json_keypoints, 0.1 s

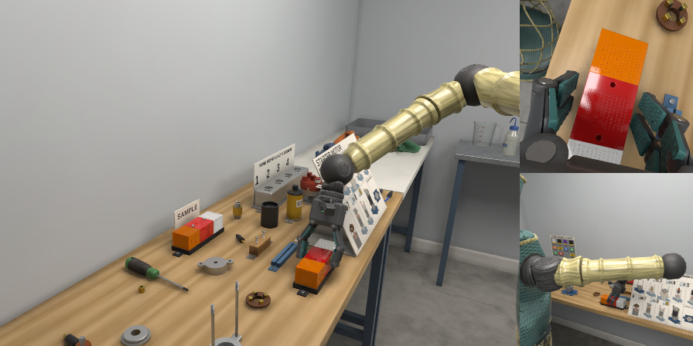R 586 -255 911, 0 43 -90, 100 2 0, 78. Camera 284 647 1435, 45 -84 -31, -88 -48 3
{"arm": {"points": [587.0, -306.4, 1019.0, 537.6, -255.7, 910.5, 635.2, -254.2, 910.7]}}

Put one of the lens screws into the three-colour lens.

{"arm": {"points": [587.0, -306.9, 1021.3, 537.7, -256.0, 912.9, 635.3, -254.5, 913.2]}}
